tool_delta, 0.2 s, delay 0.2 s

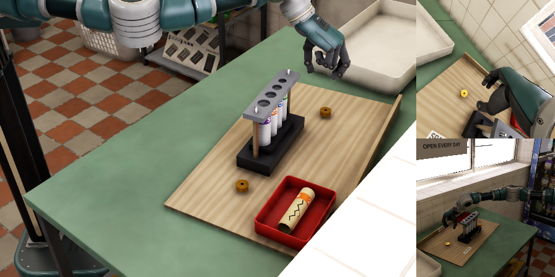R 233 600 1009, -2 100 -1, 91 1 -40, 40, tips 15 19 124, 24 74 125, 6 74 125, -10 40 66, -22 39 60. Base. Camera 748, -3 61 79, 100 5 0

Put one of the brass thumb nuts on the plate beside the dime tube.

R521512574500500496497t500502500i500499500m500499500r500501500l501501500 B500500500
